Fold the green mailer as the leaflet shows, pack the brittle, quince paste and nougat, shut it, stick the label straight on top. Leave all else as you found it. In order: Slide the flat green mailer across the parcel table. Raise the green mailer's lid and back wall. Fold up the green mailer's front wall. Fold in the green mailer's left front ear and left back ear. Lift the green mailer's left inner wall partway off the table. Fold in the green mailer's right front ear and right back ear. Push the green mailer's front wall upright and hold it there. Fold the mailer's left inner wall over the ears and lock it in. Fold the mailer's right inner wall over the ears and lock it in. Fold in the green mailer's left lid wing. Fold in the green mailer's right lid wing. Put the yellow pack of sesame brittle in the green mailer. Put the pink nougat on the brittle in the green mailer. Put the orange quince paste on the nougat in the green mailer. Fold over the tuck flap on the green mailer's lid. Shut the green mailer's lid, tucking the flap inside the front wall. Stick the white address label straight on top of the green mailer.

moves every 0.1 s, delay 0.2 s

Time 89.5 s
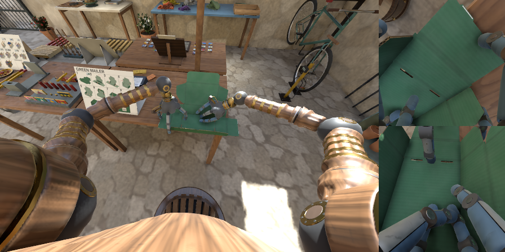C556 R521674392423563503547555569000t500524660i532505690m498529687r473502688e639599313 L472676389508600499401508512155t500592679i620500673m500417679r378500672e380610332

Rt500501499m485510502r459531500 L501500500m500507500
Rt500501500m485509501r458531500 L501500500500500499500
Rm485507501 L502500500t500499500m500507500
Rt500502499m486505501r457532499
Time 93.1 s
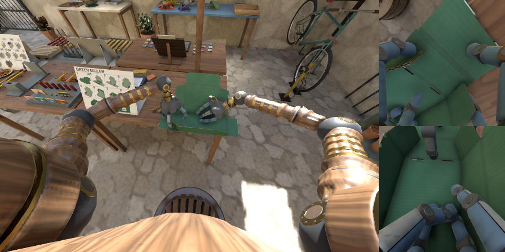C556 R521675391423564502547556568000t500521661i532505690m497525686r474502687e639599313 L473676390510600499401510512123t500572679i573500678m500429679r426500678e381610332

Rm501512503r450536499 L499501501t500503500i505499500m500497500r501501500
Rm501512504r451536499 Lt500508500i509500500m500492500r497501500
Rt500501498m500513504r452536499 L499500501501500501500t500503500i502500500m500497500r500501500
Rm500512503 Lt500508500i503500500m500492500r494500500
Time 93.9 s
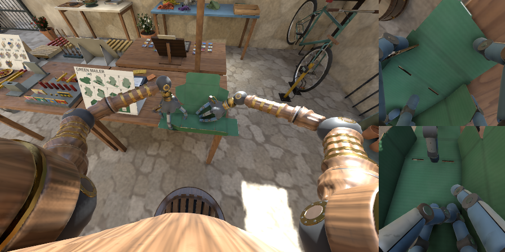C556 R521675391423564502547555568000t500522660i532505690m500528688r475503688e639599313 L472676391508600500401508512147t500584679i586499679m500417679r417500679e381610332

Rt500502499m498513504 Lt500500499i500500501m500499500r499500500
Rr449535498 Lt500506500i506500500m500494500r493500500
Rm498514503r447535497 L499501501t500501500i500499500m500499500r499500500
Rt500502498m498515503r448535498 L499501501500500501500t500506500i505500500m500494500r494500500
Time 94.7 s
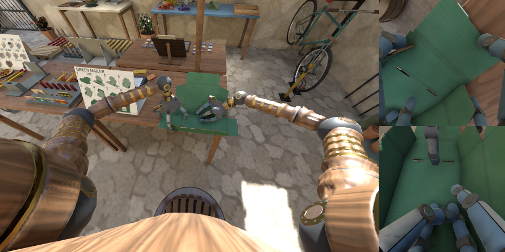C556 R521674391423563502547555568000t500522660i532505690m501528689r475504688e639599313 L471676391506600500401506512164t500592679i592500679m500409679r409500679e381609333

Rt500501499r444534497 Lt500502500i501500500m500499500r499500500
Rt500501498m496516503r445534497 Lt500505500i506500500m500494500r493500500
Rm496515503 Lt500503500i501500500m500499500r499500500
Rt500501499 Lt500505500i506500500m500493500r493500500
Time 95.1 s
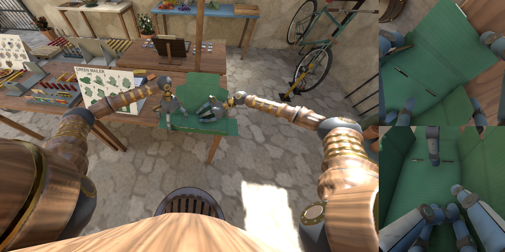C556 R521674392423563502547555568000t500522660i532505690m500529688r474504688e639599313 L471676392505600500401505512172t500596679i596500679m500404680r405500679e381609333

Rm495514503r444534497 Lt500502500i501500500m500499500r499500500
Rm495513503r443534496 Lt500504500i505500500m500495500r495500500
Rt500502499 L500500500500500499500t500499500i499500500m500500499r501500500
hold
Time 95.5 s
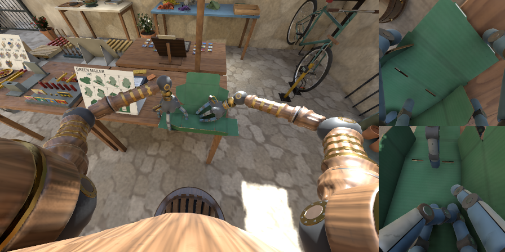C556 R521674392423563502547556568000t500522660i532505690m500529688r474504688e639599313 L471676392505600500401505512182t500601679i601500679m500399680r399500679e381609333

Rm495514503r444534496 Lt500496500i499500500m500500499r501500500
Rt500501498m495515503r445534497 Lt500496500i496500500m500504500r504500500
Lt500495501i494500502m500507502r506500502
Rm494516503 L501500500t500489502i483500503m500518503r517500503
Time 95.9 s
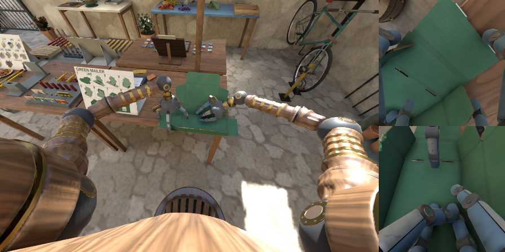C556 R521674392423563502547555568000t500523660i532505690m500529689r474504688e639599313 L471676392506600500401506512181t500600679i600500679m500399679r400500679e381609333

Lt500484502i475500503m500525503r524500503
Rt500501499r444533497 Lt500483502i473500502m500526502r526500502
Rm494517503 L500500500500500499500t500485500i476500500m500523500r523500500
Rr446533497 Lt500492500i487500500m500512500r512500500
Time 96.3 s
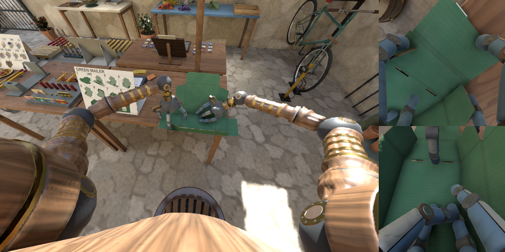C556 R521674392423563503548555568000t500522660i532505690m499528689r472504688e639599313 L471676392506600500401506512147t500586681i582500682m500419682r419500682e381609333

Rm494518503 L500500499m500506500r506500500
Rm494517503 Lt500508498i517500496m500483497r482500496
Rr444533498 Lt500497497i510500495m500492497r489500495
Rm494516503 L501500500t500502498i516500495m500489497r487500496
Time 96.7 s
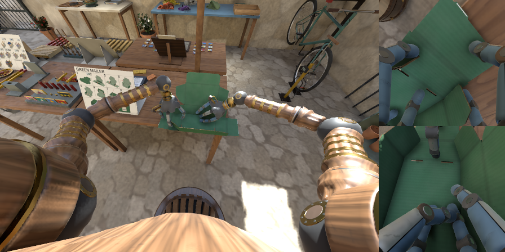C556 R521674392423563503548555568000t500522660i532505690m499528688r471504687e639599313 L471676391507600500401507512121t500575681i566500682m500435682r434500682e381609332

Rm494515503r453534499 L501500500499500499500i506500498m500498499r499500499
Rt500502499r448533498 L501500500t500501500i500500501
Rm494514503r450533499 Lt500498500m500502500r503500501
Rr451533499 Lt500495500i498499501m500503500r505500500
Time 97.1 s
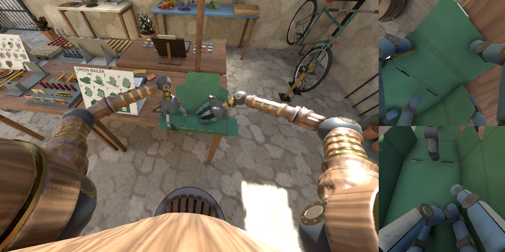C556 R521674392423563503548555568000t500522660i532505690m499529688r471504687e639599313 L471676391508600499401508512134t500578679i582501677m500424679r421500678e381610332

Rr453533499 L501500499i492499501m500507500r507500500
Rr457533499 L502500499500500499500t500490500i482499500m500516499r516500499
Rr458533499 L502500499t500486498i475500498m500522497r522500497
Rr458533500 L502500499t500485498i475500497m500523496r523500497
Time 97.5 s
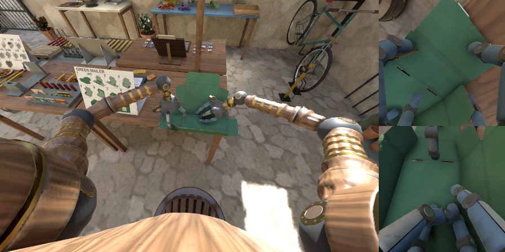C556 R521674392423563502547555569000t500523660i532505690m500529688r472504687e639599313 L472676391508600499401508512126t500573679i578500679m500428679r427500679e381610332

Rt500501498 L502500498500500499500t500489498i481500497m500517497r518500497
Rm492515503r459533500 L502500498t500506501i507500501m500490502r492500502
Rr461533500 L502500498500500499500t500501502i506500502m500490503r492500503
Rr461533500 L503499497500500499500i508499503r490499503
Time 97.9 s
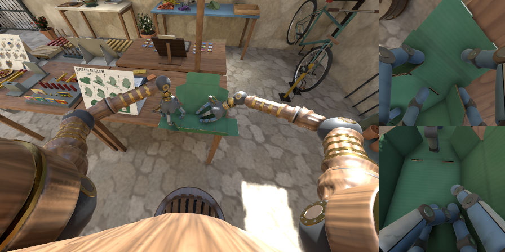C556 R521674391423563502547555569000t500522660i532505690m501529689r474504687e639599313 L472676391510600499401510512086t500557677i553500677m500452676r449500676e381610332

Rt500501499m491515503 L504499497500500499500t500499500i502499501m500501501r497499501
Rm490515503r461533500 L504500497500500499500t500496500i500499500r500499500
Rr462533500 L503500498500500499500t500496499i493499498m500506499r508499498
Rm489516503 L502500499t500487497i481499495m500516496r520499495
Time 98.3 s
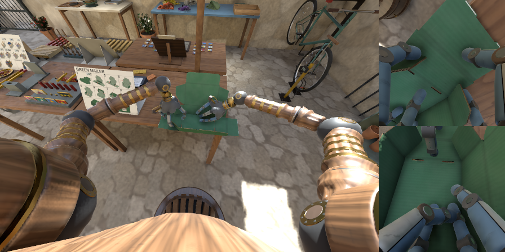C556 R521674391423563502547555569000t500522660i532505690m501529689r474504688e639599313 L473676390511599499401511512099t500560679i562501680m500442679r437501680e380611331

Rm489517503r459532499 L501500499t500481495i470499492m500526492r530499492
Rr458532499 Li475500493m500522493
Rm488518503r459532500 Lt500508502i508500503m500488503r491499503
Rm488519503r459532500 Lt500514504i521499506r479499506
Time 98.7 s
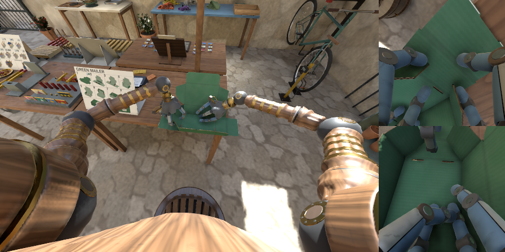C556 R521674392423563502547555569000t500522660i532505690m501528689r474504687e639599313 L474676389512599499401512512064t500545675i543500675m500461674r457500675e380612331

Rt500501499m488520503r460532500 Li525499507r475499507
Li517499503r484499503
Rr461532500 Lt500500501i507499501m500500501r493499501
Rt500501498m488521502 L502500500499500498500t500499500i496499499m500502500r505500499
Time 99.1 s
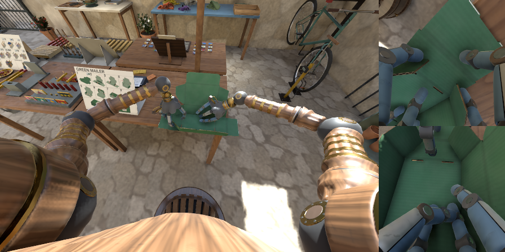C556 R521674392423563503547555569000t500521660i532505690m500528689r473504687e639599313 L474676389512599499401512512090t500555678i560500680m500445678r440500680e380612331

Rr462531500 L504499500499500497500t500493498i482500496m500511498r518500496
Rm487523503 L504499500500500497500t500487496i473500493m500519494r527500493
L504499500500500497500t500482494i469500490m500526491r531500490
Rt500502500m487521503r463531500 L505498499499500496500t500487496i478499493m500519494r521500493
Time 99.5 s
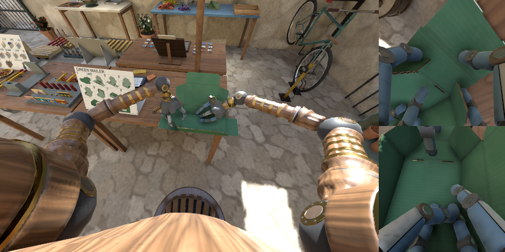C556 R521674392423563502547555569000t500522659i532505690m500530688r475504688e639599313 L475675389515599498402515512082t500552678i555500679m500450678r445500679e380612330

Rm487521503r462531499 L505498499499500495500t500492497i485499495m500512496r515499495e498502497
Rm487522503r461531499 L505499499500500495500t500492499i490499498m500509499r510499498
Rm486521503r457531499 L506499500500500495500t500493500i494499500m500505500r507499500
Rr460531500 L507499499499500494500t500498502i500499503m500499503r500499502
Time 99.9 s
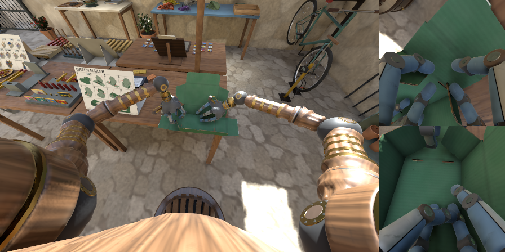C556 R521674392423563502547555569000t500523659i532505690m500529688r474504688e639599313 L477675389521598498403521512044t500536673i530501671m500472670r470501671e380614329

Rm486519503 L507498499499500493500t500511507i518499509m500482509r482499509
L507499499499500493500t500512506i522499509m500482508r478499509
Rr462530500 L508500499499500494500i522499508r478499508
Rm487521503r461530500 L511500499499500494500i514499504r485499504
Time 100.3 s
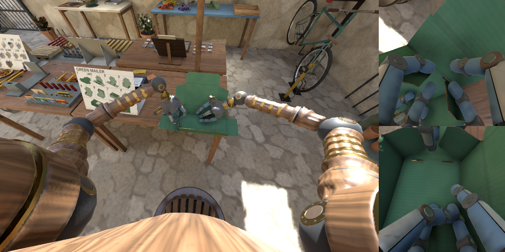C556 R521674392423563503548555569000t500523660i532505690m499529689r473504688e639599313 L480674388530595497405530512050t500537677i534501676m500467676r466501676e379617326

Rt500500499 L513499498499500494500t500499500i507499502m500499500r492499502
Rm486522503r462530500 L514500498499500496500t500499500i502498500r497498501
Rm486523503 L515500498500500498500t500498500i498498499m500501500r502498499
Rm486524503 L515500498t500498499i491499497m500502499r509498497
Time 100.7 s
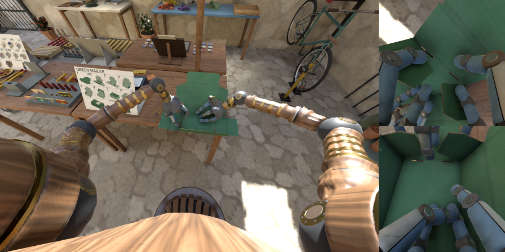C556 R521674392423563503548555569000t500522660i532505690m499529689r473504688e639599313 L485673388538593495408538511064t500542679i550501682m500458679r449501682e380620324

L515500498501500501500t500495498i485499495m500507498r515499495
Rt500501499r463530500 L516501498501500503500t500492497i482499494m500512496r518499494
Rm487525502 L516501498500500505500t500491497i484499495m500513496r516499495
Rt500500499m486525502r463529500 L515501498500500504500t500495498i492499497m500507497r508499497e512492514
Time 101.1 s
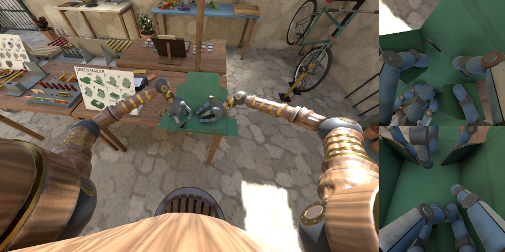C556 R521674392423563503548555569000t500521660i532505690m499528689r473504688e639599313 L491673387537593496408537511057t500538678i540501678m500462678r459501678e383621326

Rm486526502r464529500 L513501499501500503500t500503501i503499501m500496501r497499501
Rm486523501 L508501499t500510503i512499504m500488504r488499504
Rm486530501r465528501 L503501499500500500500t500510503i513499504m500487504r487499504
Rt500502499r466528501 Li512499504r489499504
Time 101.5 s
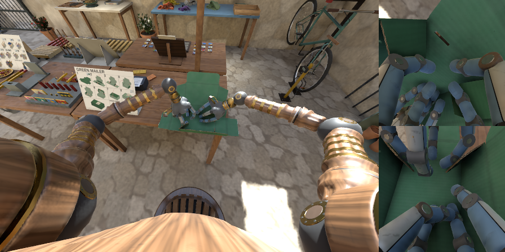C556 R521674392423563503547555569000t500519661i532505690m499528689r472505687e639599313 L497674386532595497406532512046t500534676i531501675m500469675r468501675e388619331

Rt500502500m486528503r467529501 Li509500503r492499503
Rt500503500m486532504r466528501 Li507500502r494500502
Rt500504499m486523504 Lr496500501
Rt500504499m486530504
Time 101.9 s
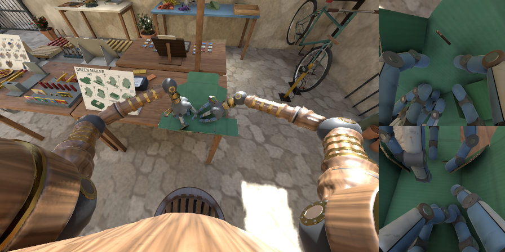C556 R521674392423563502547555569000t500522660i532505690m500531687r474505688e639600313 L497674386532595496406533512064t500542679i544500679m500458678r457500679e388619332

Rt500503499m486527504r465527501
Rm486525504 Li501500500r499500500
Rt500502499m486523504 Li499500500
Rm486520503r465527501 Lr500500499
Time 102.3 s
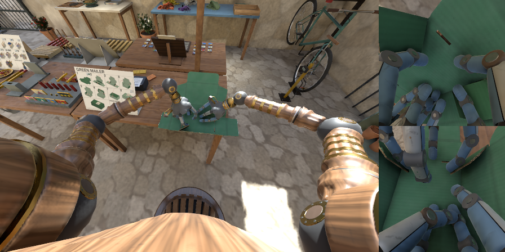C556 R521674392423563503547555569000t500525660i532505690m499530688r473504688e639599313 L497674386532595496406533512065t500542679i546500680m500458678r455500680e388619332

Rt500502498m486519503 Li498500499
Rt500501498 Lr501500499
Rm486518503r464527501 Li498500499
Rm486519503r464526501 Lr501499500
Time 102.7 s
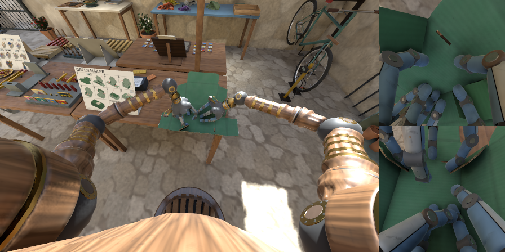C556 R521674392423563503548555569000t500524661i532505690m499529689r473504688e639599313 L497674386532595496406533512065t500542679i544500679m500458678r456500679e388619332

Rt500501499m486521502
Rt500502498r464526501 Lr501499500
Rt500502498r465526501 Li499499500r501500500
Rt500502497m487527501 Lr501500500
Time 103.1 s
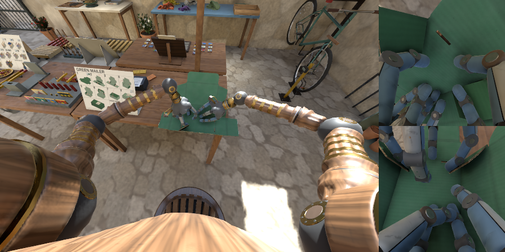C556 R521674392423563503548555569000t500522663i532505690m499528689r473505688e639599313 L497674386532595496406533512065t500542679i543500679m500458678r457500679e388619332

Rt500502497m487527501r465524501 Lr501500501
Rt500502498m487526500r466524502
Rt500502498m487527500 Li500500501
Rr467524502
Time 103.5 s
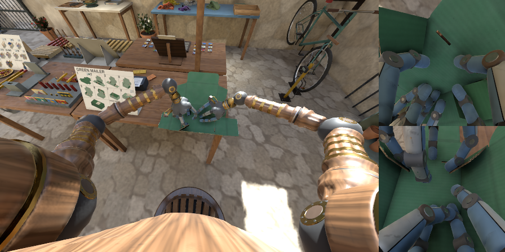C556 R521674392423563503548555569000t500520663i532505690m499528689r472505688e639599313 L497674386532595496406533512065t500542679i542500678m500458678r458500679e388619332

Rt500502499m487525502r467525502
Rt500503499m487523504
Rt500503499m487521505r463524502 Lt500499500i498500500r502500500
Rt500503499m487520505 L492500501500500498500i496500499m500502500r504500499
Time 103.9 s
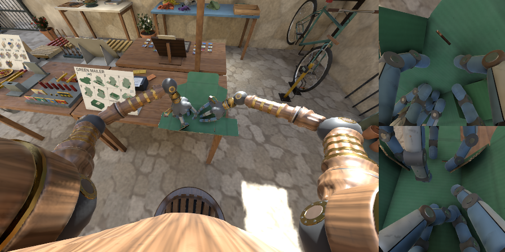C556 R521675392423564502547555569000t500523661i532505690m499532686r475504688e639599313 L497674386532595496406533512065t500542679i542500679m500458678r458500679e388619332

Rt500503499m487518505r462524502 L481499503499500495500t500496499i492500498m500506499r508500498
Rm488517504r461525501 L474498504499500495500t500497499i495500498m500505499r505500498
Rt500502499m488514503r460525501 L473497503499500496500t500499500i500500499m500501500r499500500
Rt500501499m489513502 L474496501499500494500t500502501i506500501m500497501r494500501
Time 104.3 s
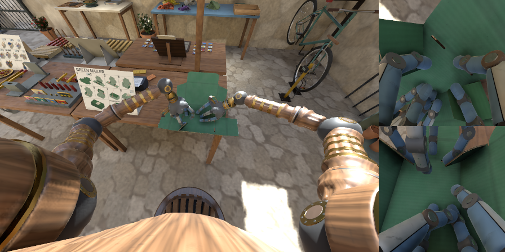C556 R521674392423563503548555569000t500525662i532505690m498529688r473503688e639599313 L492674387536593496408537511060t500540678i537500678m500461678r464500678e385620328

Rm489512502r456525500 L473495498499500492500m500496501e479508475
Rr454525500 L471495493499500488500e478512468
Rr453526500 L470495490498500485500t500499500i501500500m500499500r499500500
Rm490511502r452526500 L469494488497500484500t500499500m500501500
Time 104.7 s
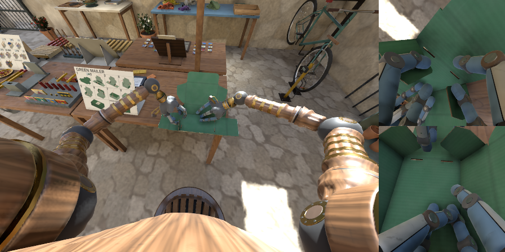C556 R521674392423564503548555569000t500525662i532505690m498529687r474503689e639599313 L480671386546589495412546511062t500541679i540500678m500459679r460500678e376623319

Rm490510502 L469494488498499483500m500501500
Rm490509502r456526500 L467496490498497484500
Rt500500499r454526500 L465498491498495485500
Rm491508502r455526501 L463499492499493486500t500498499i498500499m500503499r502500499e496519457
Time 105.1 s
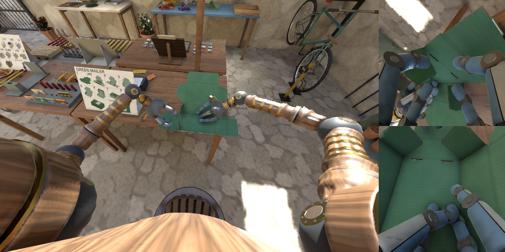C556 R521674392423564503548555569000t500525662i532505690m498529687r473503688e639599313 L467668381567574494426567508061t500540679i541500678m500460679r459500678e369633299

Rt500501498m491507502r457526501 L461501493499491487500t500499500i501500500m501500500r499500500e499518457
Rm491506502r456526501 L459502494499489488500t500498500i499500500m500502500r501500500e503518458
Rm492505502r456527501 L459502495499489488500t500496499i495500499m500506498r505500499e507517460
Rt500502497m492503501r457527501 L472501497500492491500t500501500i500500501m500499500r500500501e506512474
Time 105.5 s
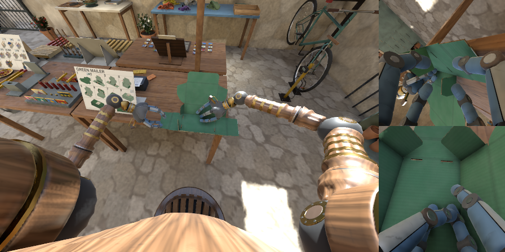C556 R521674392423564503548555569000t500523662i532505690m498528687r472503687e639599313 L451667378581558503442581500058t500539678i540500678m500461678r460500678e368642279

Rt500502497m492504501 L489500499m500498501r500500501e502504491
Rm492505502r459527502 Li502500501r498500501
Rm492505501
Rm492507502r461527502 L501501500
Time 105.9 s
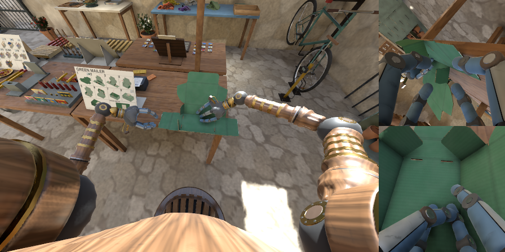C555 R521675392423564503548555569000t500522662i532505690m498527688r472503687e639599314 L441667377586549511451587494058t500539678i539500679m500461679r461500679e370647267

Rm492509502r459527501 L501510501
Rt500503497m492511502r457527501 L503522503
Rm492512502r456527501 L506526502
Rt500503497 L509523500
